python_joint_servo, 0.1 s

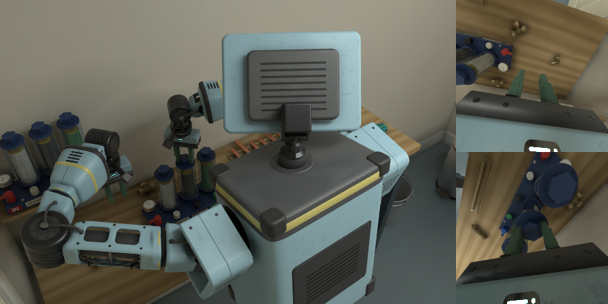R joints 110 -2 -101 70 -76 83 -65, 472 66 222, 1 0 -100, 71 71 1, 36. L joints 121 64 -104 113 101 -91 48, 403 329 264, 0 1 -100, 0 100 1, 30. Torso joints 509. Base. Camera -500 500 1190, 63 -40 -67, -55 -84 -2
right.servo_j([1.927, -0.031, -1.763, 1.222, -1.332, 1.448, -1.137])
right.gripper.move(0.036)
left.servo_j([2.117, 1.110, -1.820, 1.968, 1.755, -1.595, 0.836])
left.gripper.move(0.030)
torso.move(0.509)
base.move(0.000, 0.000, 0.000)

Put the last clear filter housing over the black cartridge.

right.servo_j([1.941, -0.040, -1.784, 1.211, -1.299, 1.439, -0.676])
right.gripper.move(0.026)
left.servo_j([2.118, 1.110, -1.819, 1.968, 1.755, -1.595, 0.835])
